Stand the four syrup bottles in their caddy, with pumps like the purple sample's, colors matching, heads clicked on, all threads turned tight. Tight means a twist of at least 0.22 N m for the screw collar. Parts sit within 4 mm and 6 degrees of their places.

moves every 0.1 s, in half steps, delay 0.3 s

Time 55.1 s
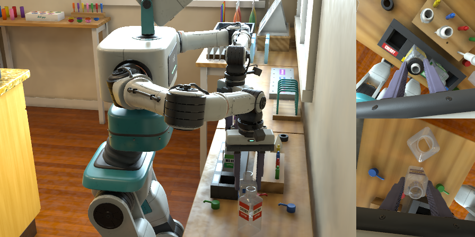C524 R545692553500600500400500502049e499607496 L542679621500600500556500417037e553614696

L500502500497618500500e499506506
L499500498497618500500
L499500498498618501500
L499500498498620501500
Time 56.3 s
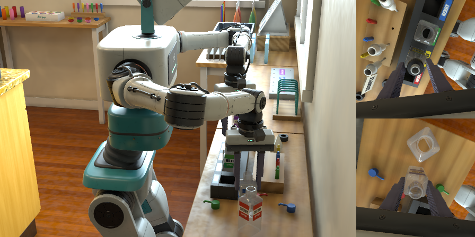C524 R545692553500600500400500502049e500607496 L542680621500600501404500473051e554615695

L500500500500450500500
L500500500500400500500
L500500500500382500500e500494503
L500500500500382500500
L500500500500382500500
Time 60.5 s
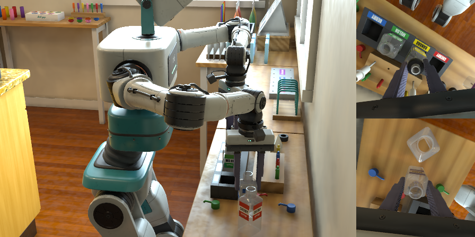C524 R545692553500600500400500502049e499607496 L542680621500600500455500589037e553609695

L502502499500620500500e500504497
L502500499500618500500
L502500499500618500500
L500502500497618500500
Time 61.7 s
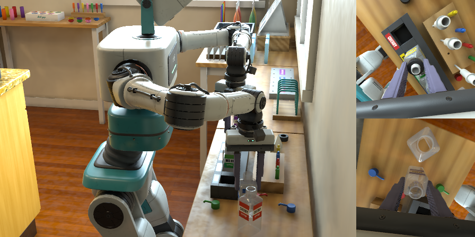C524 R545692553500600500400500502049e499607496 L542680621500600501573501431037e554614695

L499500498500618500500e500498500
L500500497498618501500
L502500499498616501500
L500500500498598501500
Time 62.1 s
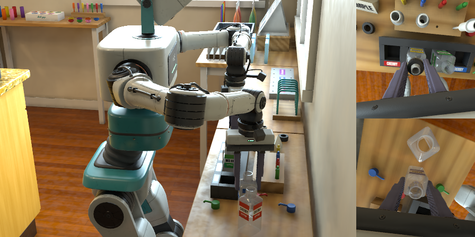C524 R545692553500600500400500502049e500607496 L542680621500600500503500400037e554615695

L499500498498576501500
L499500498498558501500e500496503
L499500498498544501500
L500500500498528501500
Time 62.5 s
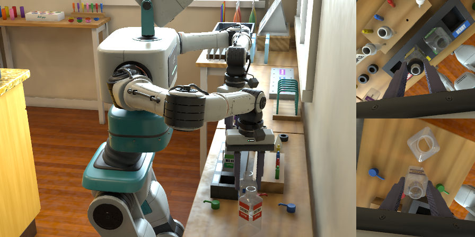C524 R545692553500600500400500502049e499608496 L542680621500600501421500439037e554616695

hold
hold
L500500500500502500514
hold
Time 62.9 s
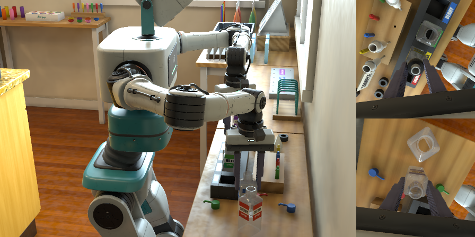C524 R545692553500600500400500502049e499607496 L542680621500600500406500467037e553615695

L500498500
R500498500
R500484503
R497466510500502500500 L500498500
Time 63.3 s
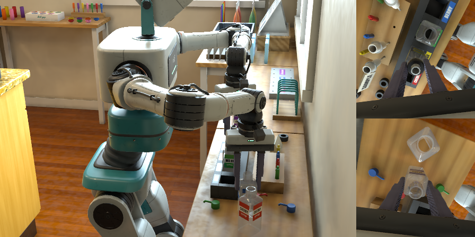C524 R545692553500600500400500502049e499607496 L542680621500600500405500468049e553615695

R491444524500504500500 L498486501
R484430542500508500500e510460513 L501470502
R478440564500512500500 L512450503500496500500
R470464583500514500500 L528440507500488500489
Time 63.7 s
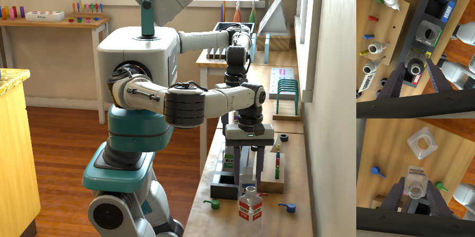C524 R544687555500600500400500503049e499606496 L542680621500600500405500468051e553615695

R467490593500516500500 L554460512500476500500
R467506593501518502500 L577490519500466500500
R474510572501514502500 L590516522500460500500
R485506546503508500500 L589528521502462499500
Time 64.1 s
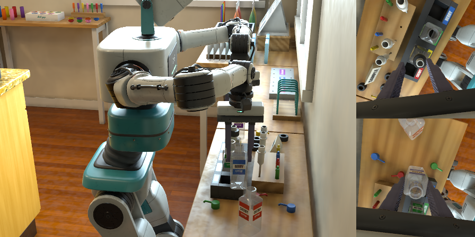C524 R539676570501600499401501512049e505598502 L547669622500600500407500462051e553610696

R493502520503504500500 L566524515500472497500
L543516510500480497500e500502503
R500500500 L521508504e500496500
L507502500
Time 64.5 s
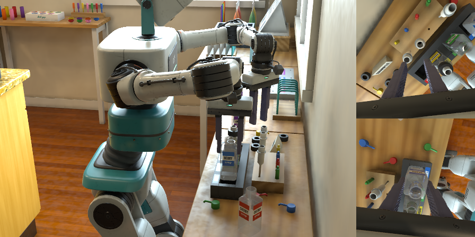C524 R534678583500600500402500521049e515596512 L565672627499600500421499438040e552612700

L500502500
hold
hold
hold
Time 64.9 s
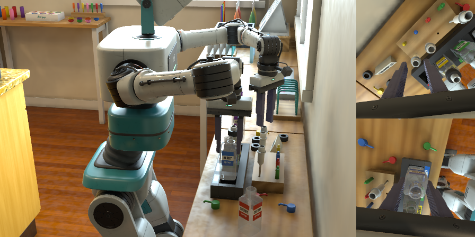C524 R534678584500600500402500521049e516596512 L569674627500600500426500433040e552612700

R500506500 L500514500
R500516500 L500526500
R498528501 L500528500
R498536501 L499522498498500501474
R500540500e508514504 L497512500
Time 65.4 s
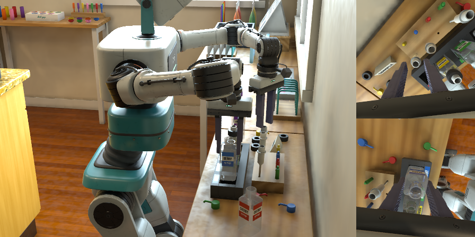C524 R534679583500600500402500521049e516596512 L569676628500600500425500434040e552613700

R500540500e508516504
R500530500e508512507
R500518500
hold
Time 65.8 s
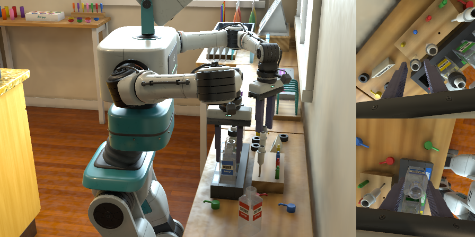C524 R534687584500600500402500521049e518599513 L569680628499600500425499434040e552616701

hold
hold
L502500499500500500493
L500500500500500500504
hold
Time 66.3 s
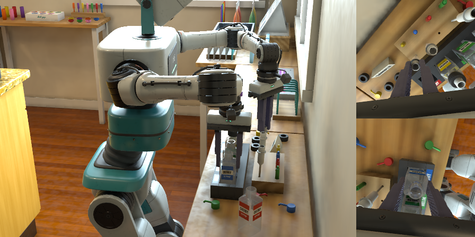C524 R534690584500600500402500521049e519601513 L569680628500600500425499434019e552616701

hold
R500500500500500500513
hold
hold
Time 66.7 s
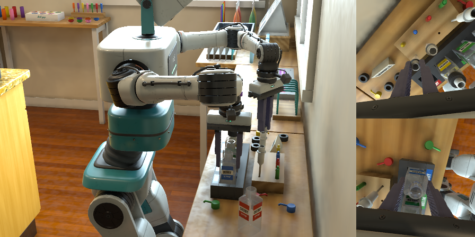C524 R534690584500600500402500521049e519601513 L569680628500600500425499434019e552616701

L500496500
L500480500
R500496500 L499456498
R500480500 L492420493
R501462494500502500511 L485392486e498440481
R503442475500510500500 L473384478e497432472
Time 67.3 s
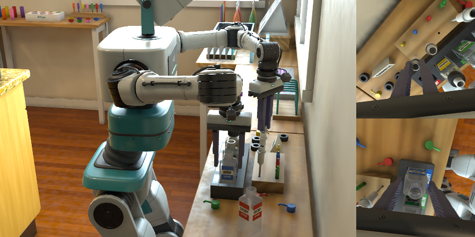C524 R534690584500600500402500521062e519601513 L569678628500600500425499434019e552615701

R508432451500518500500 L460392467
R516448418500530500500 L440420450e495444454
R521474392500540500500 L422450436e491440444
R523496377498544501500 L410474428e489450436
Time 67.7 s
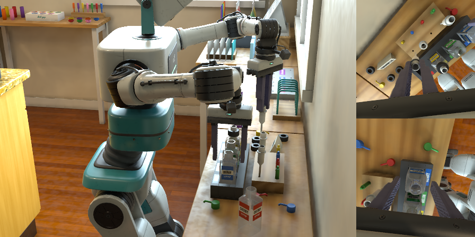C524 R534684583500600500403500522073e515598511 L567660626500600499425500433019e552604697

R523506372498546501500 L409486426
R526510375497546500500 L429492443
R523510385497542500500 L452494463
R516508412497532500500e456514481 L477496483
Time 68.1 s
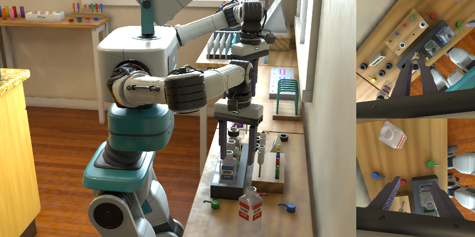C524 R538675560500600501413500550073e498599497 L550644612500600500425500433019e550591685

R511506444497520500500e476504491 L494498495500500500500
R505504474497510500500
hold
R502500499
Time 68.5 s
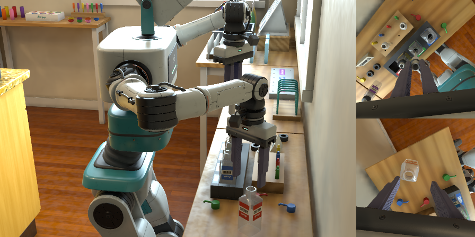C524 R543677537500600501431499572073e484605489 L538643603500600500425500434019e549589676

hold
R501502502 L502504499
R501516502 L502516499
R502536499 L500532500
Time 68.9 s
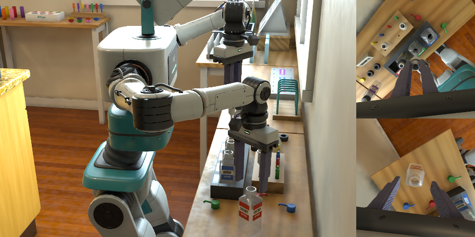C524 R544677532500600500436500577073e482605489 L538642603500600500425500433019e549588676

R502554499 L499556498
R502564499 L500576497e511532502
R500550500 L500582497e511534504
R499528498502500499473 L500576500e510534503
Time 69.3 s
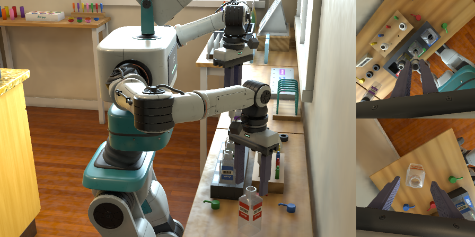C524 R544681532500600500436500576073e483606489 L538646603500600500425500433019e550590676

R500512500 L500564500
L500552500
L500546500
L500542500
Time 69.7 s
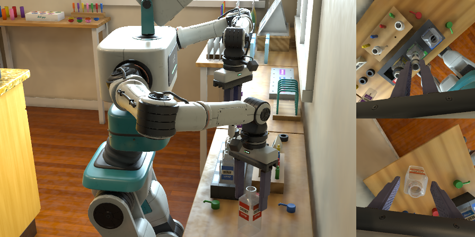C524 R544692532500600500435500576073e484609489 L538663602500600500425500434019e552598676

L500532500
L500518500
R500498500500500500495 L500508500
hold
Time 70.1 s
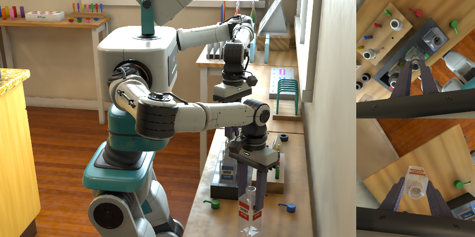C524 R544692532500600500435500576049e484609489 L538674602500600500425500433019e553604676

hold
hold
L500500500500500500515
L500498500
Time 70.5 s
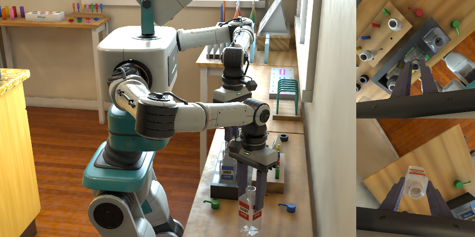C524 R544692532500600500435500576049e484609489 L538676602500600500425500433019e553605676

hold
R500498503
R501486512
R502470526 L501498502
R500448553 L504486505500496500500
R501428577e543458523 L508472511500492500524
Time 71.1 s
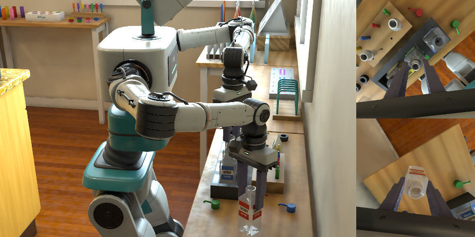C524 R544692532500600500436500576049e484609489 L538676602500600500425500433034e553605676

R503418593 L524462532500478500500
R503416600 L541462554500460500500e496474561
R502416602 L557482575500444500500
R502416602 L568508586500436500500
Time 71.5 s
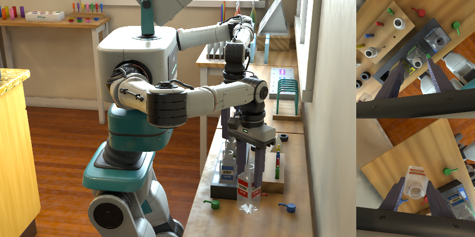C524 R544679545501600500435501576049e490604492 L540672604500600500429500430058e553604677

R503420603501496502500 L570528590500434500500
R503424606501490502500e554442575 L570540590500434500500e484518582
R503434610500480500500e553446583 L569550588500434500500
R505442616500472500500e553456590 L568554586502436499500
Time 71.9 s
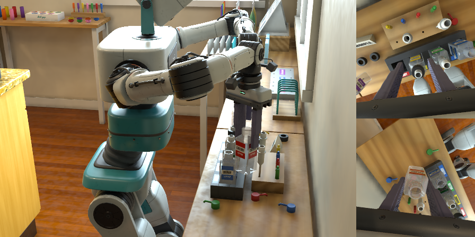C524 R545660568500600500435501576049e503592503 L553670621500600499465499406058e552601694

R505458622502468499500e552468599 L567556585502438499500
R503472626502464499500e548478604 L567556585502438499500
R502484629502462499500e545490609 L567556585500438500500
R503496630503462500500e540498613 L567556585500436500500
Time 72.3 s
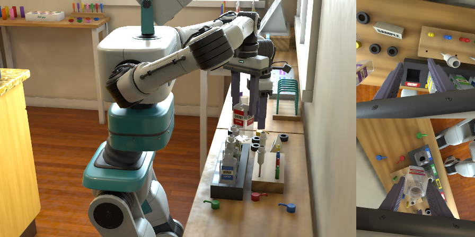C524 R546646593500600499423500564049e515581521 L568681640500600500514500401058e548606711

R505516622503464500500 L567556585502436499500
R504536608502468499500 L567554582502438499500
R503570583502476499500 L564554582502440499500
R505600559502484499500 L560550575502446499500
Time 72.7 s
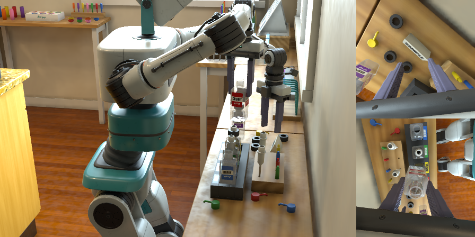C524 R546644621500600499408500540049e525577546 L583693659499600499559500419058e544613721

R505614539502488499500 L545536556502458499500
R502612526502492499500 L528522534500474497500
R501588514502496499500 L514510515500488497500
R500556507502498499500
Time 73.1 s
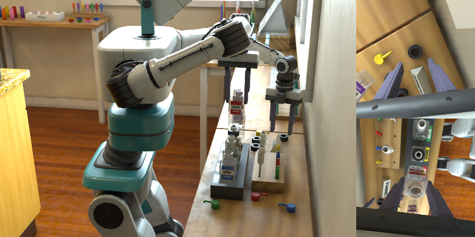C524 R547661638500600499403500524049e532585564 L596705676499600500587501451058e542619725

R500526500
R499508498
L500500500
R500500500
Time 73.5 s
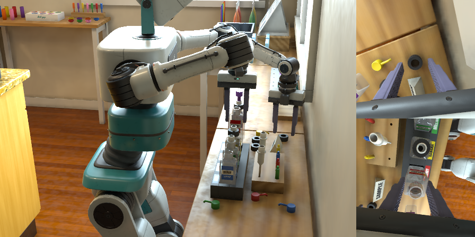C524 R547677641500600500402500521049e535594568 L599707679500600500591500459058e542621725

L500502500
R500506500 L498514501
R497512500500498500500 L498526501
R497524500 L500528503e504506495
R500534500 L498522501500500500472
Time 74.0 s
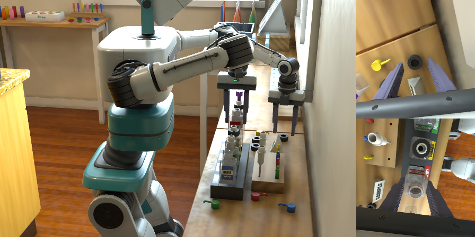C524 R547678641500600500402500521049e535595568 L599707679500600500591500459058e542621725

R500542500e503514508 L500510500
R500544500
R500532500
R500518500
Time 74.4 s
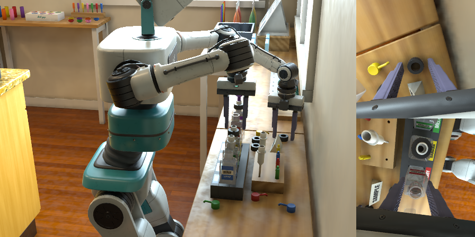C524 R546684641500600500402500520049e536597569 L598712679500600500591500459057e542622724

hold
L500500500500500500492
hold
hold
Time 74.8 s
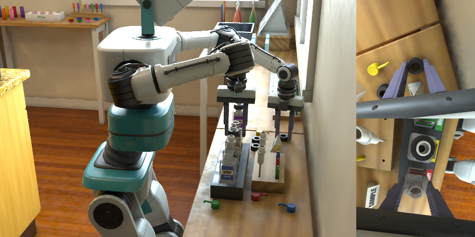C524 R546690641500600500402500521049e536600570 L598712679500600500591500459037e542622724

R500498500500500500513
hold
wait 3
R500496500 L500498500
R500482500 L498482497500496500500
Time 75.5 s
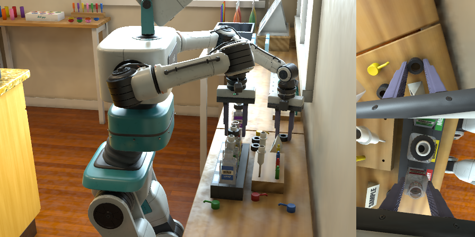C524 R546690641500600500402500520049e536600570 L598712679500600500591500459037e542622724

R500462497500498500500 L494462492500492500500
R496432488500486500500 L484438479500478500500
R492412476500472500470 L472420463498460501500
R493420448500446500500 L455422444500440503500e500460497
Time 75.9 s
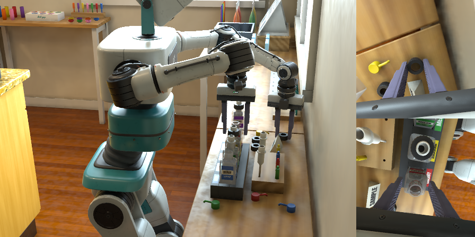C524 R546687641500600500402500520062e536599569 L598710679501600500592500461037e542622724

R501440419498422501500 L442434426501424502500
R518468398498414501500 L436448416501412502500
R534490389498416501500 L434456412500408503500
R550506387498424501500 L431458412500404503500e518470464
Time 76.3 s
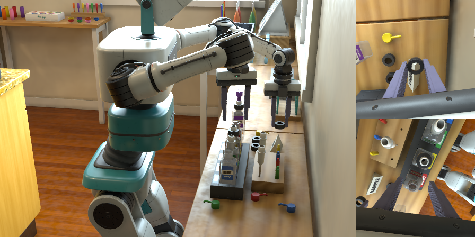C524 R545672635501600500400501498062e534592561 L592696671501600499599499488037e541615726

R560516387498432501500 L430456410498402501500e519466458
R567526389498438501500 L428456409498402501500e522470446
R572534396497444500500 L428458409498402501500e520464440
R572546403499452498500 L428458409500400503500
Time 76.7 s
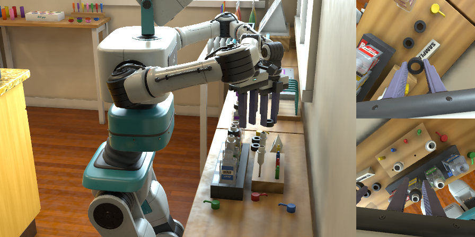C524 R554669609500600501424501435032e531595539 L576684650501600500579499561037e545609719

R570558407499456498500 L428458409500400503500
R568562414499460498500 L428458409498400501500
R564560422499466498500 L428462409500400500500e503454415
R550548440499474498500 L430466410498402501500e495452411
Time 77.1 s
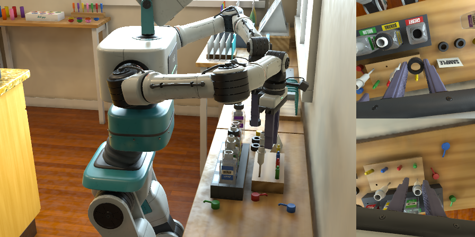C524 R569677586500600501455500411032e527603525 L560674630500600500517500598037e549600706

R534532462499482498500 L435470414498408501500
R517514482 L450478435498428501500
L466486458498454501500
L483492480497476500500
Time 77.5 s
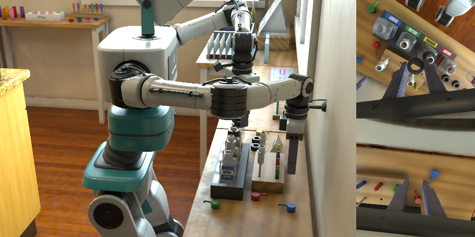C524 R581689570500600500477500403032e526611520 L544666610500600501447499585037e550591687

hold
R501500502
hold
L502502499
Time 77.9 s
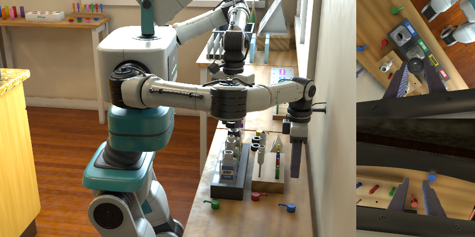C524 R582690569500600500479500402032e526613520 L538663602500600500424500565037e548586676

L502514499
R500500500 L500530500
L500546500
L500554500
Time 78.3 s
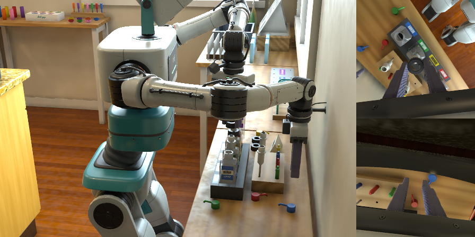C524 R582690569500600500479500402032e526613521 L538664602500600500424500565037e548586676

L500548500
L499534498500500500500
L500522500
L500512500500504500500
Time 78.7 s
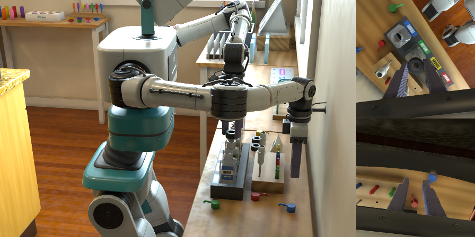C524 R582690569500600500479500402032e526613521 L538674602500600500424500565037e549590675

L500506500500544500500e502504499
L500506500500592500500
L502506499500614500500
L502506499500620500500e507524502
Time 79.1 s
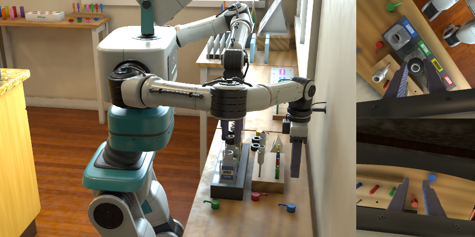C524 R582690569500600500479500402032e526612521 L538678602500600500427500569036e550593674

L502508499500620500500
L502508499500620500500
L502508499498620501500e505518504
L502508499498620501500e505516506
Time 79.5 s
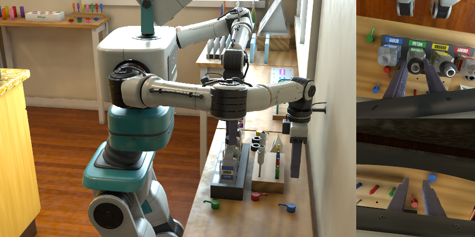C524 R582690569500600500479500402032e526613521 L538678602500600501503499600036e551597674

L500508500498620501500e505518506
L502508499498620501500e504520502
L502506499498622501500e504520502
L499508498499622498500
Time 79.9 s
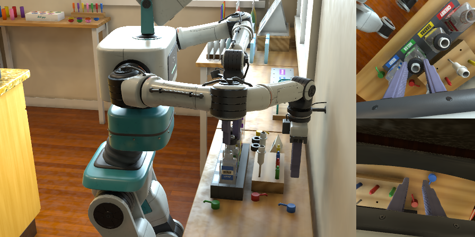C524 R582690569500600500479500402032e526612521 L538678602500600500580500560036e552600675

L500508500499620498500
L502508499500620500500
L502508499500620500500e502514503
L499506498498620501500e501508502
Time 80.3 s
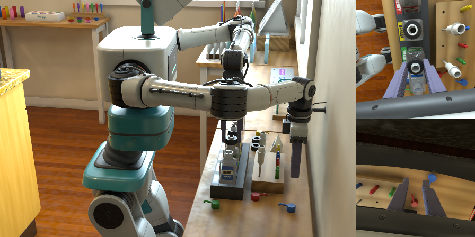C524 R582690569500600500479500402032e526612521 L538678602501600500597500475036e553604675

L499506498498620501500
L499506498500620500500
L499506498500620500500
L499508498498620501500e501510502
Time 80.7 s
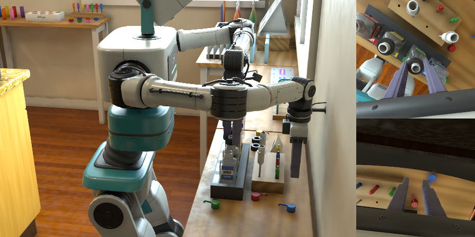C524 R582690569500600500479500402032e526612521 L538678602500600500551500414036e554606676

L500508500498622501500e501506504
L499508498498622501500
L499506498498620501500
L499506498498614501514
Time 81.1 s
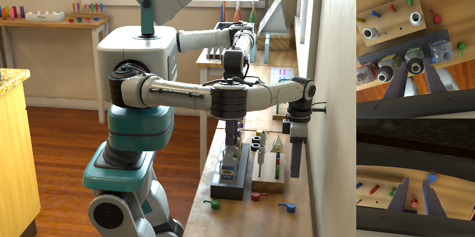C524 R582690569500600500479500402032e526612521 L538678602500600500454500411036e554609675

L499506498500576500500
L499506498500530500500
hold
hold
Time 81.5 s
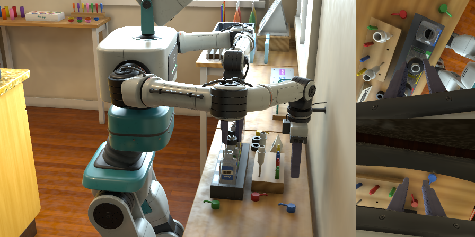C524 R582690569500600500479500402032e526613521 L538678602500600500403500475036e554611675

hold
hold
L500500500500450500500e500490503
L500500500500400500500
